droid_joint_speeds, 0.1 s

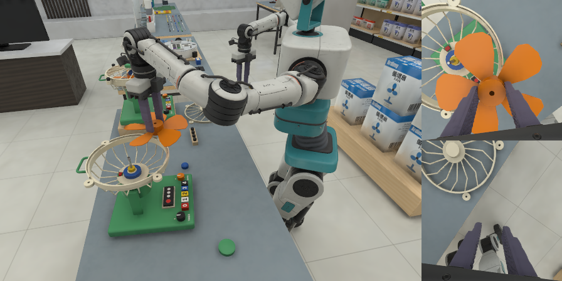R joints 116 68 -115 127 -83 84 -90, 352 -285 211, 0 0 -100, -55 -83 0, 38. L joints 105 60 -87 84 97 -107 22, 483 393 327, 0 -1 -100, -6 -100 1, 48. Torso joints 387. Base. Camera 72 980 756, 28 -76 -59, -94 -33 -2

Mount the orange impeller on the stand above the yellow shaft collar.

[0.00, 0.00, 0.00, 0.00, 0.00, 0.00, -0.01, 0.70, -0.07, -0.34, -0.02, -1.29, -0.32, 0.01, -1.20, 0.70, 0.000, 0.000, 0.000, 0.00]
